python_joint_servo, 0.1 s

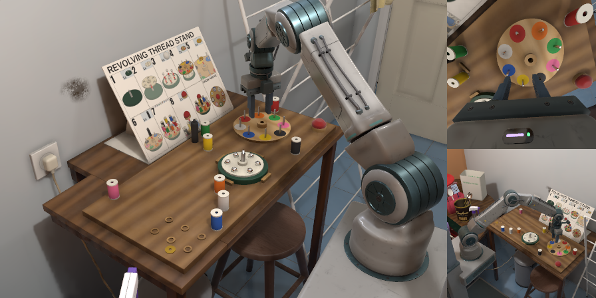R joints 26 51 -23 74 20 60 -18, 540 -395 878, -2 0 -100, -55 -83 1, 46. Torso joints 487. Camera -14 781 1580, 42 -73 -54, -86 -50 0
arm.servo_j([0.454, 0.886, -0.403, 1.293, 0.348, 1.046, -0.317])
arm.gripper.move(0.046)
torso.move(0.487)

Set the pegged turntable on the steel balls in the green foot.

arm.servo_j([0.511, 0.959, -0.387, 1.179, 0.345, 1.072, -0.361])
